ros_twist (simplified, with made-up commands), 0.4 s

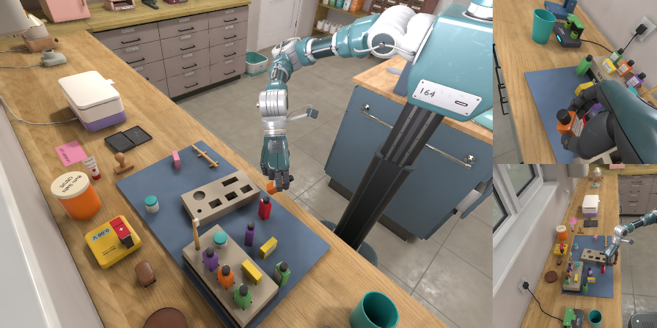R 387 -235 126, -9 16 -98, 84 54 1, 29, tips 15 24 124, 24 67 126, 6 67 125, -10 42 56, -22 42 51. Camera 880 -25 696, -59 -41 -70, -61 79 6

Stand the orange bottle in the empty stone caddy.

twist: {linear: {x: 0.040, y: -0.095, z: 0.008}, angular: {x: 0.41, y: 0.18, z: -0.56}}
gripper: {position: 0.014}
thumb: {thumb_x: 0.000, thumb_y: 0.000, thumb_z: 0.000}
index: {index_x: 0.000, index_y: 0.000, index_z: 0.000}
middle: {middle_x: 0.000, middle_y: 0.000, middle_z: 0.000}
ring: {ring_x: 0.000, ring_y: 0.000, ring_z: 0.000}
little: {little_x: 0.000, little_y: 0.000, little_z: 0.000}
